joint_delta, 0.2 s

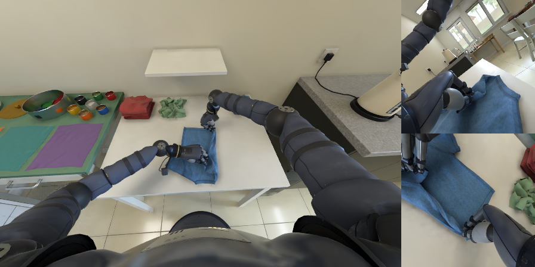R joints 72 12 -93 46 89 -67 -51, 615 -108 31, -5 -46 -89, 8 88 -46, 0, tips 14 39 126, 22 50 126, 5 51 125, -12 47 122, -28 49 109. L joints 33 31 -65 91 110 -42 -78, 407 -41 35, -3 -52 -86, 6 85 -52, 0, tips 15 -42 124, 22 -53 126, 2 -50 125, -13 -47 122, -28 -49 109. Torso joints 729. Base. Camera 124 -5 652, 60 -4 -80, -7 -100 0

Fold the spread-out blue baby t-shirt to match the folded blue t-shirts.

R499495498494497499501500t506542478i496478489m500489494r500500500l500501500 L490496509488513493478500t506463479i496525488m503511494l500500500 B500500500
